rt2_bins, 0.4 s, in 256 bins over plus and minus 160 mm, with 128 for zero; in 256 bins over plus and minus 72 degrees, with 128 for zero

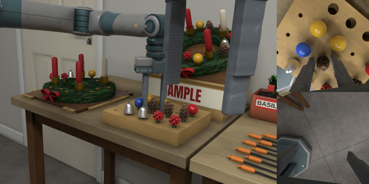R 457 -394 268, 0 0 -100, 0 -100 0, 128. L 636 96 65, 0 0 -100, 97 -24 0, 43. Base. Camera 244 -697 358, 38 89 -26, 92 -38 4

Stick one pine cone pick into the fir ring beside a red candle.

0 128 128 128 128 128 128 0 128 127 128 128 128 128 212 128 128 128
